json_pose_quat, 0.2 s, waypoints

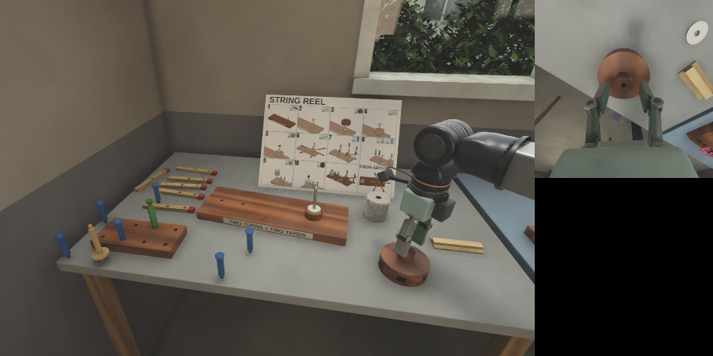R 509 -493 75, 0 -1 -100, -73 -68 0, 49. Base. Camera 738 11 494, 13 -86 -49, -99 -15 0
{"arm": {"position": [0.509, -0.493, 0.075], "rotation": [0.002, 0.917, -0.398, 0.002], "gripper": 0.049}, "base": [0.000, 0.000, 0.000]}

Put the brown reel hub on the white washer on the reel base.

{"arm": {"position": [0.509, -0.494, 0.056]}}
